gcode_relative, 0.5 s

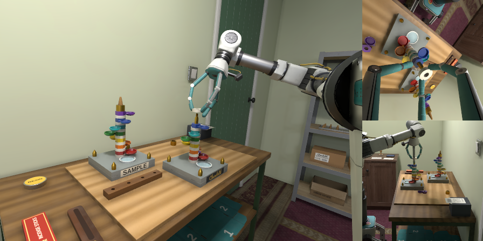R 462 -278 233, 8 50 -86, 7 86 50, 42, tips 0 -34 200, 17 11 200, -25 11 201. Base. Camera 152 290 310, 55 -81 -18, -82 -57 7

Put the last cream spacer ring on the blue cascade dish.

G91 G1 X-0.8 Y-0.7 Z-33.2 A0.2 B-0.1 C0.3 S27.0
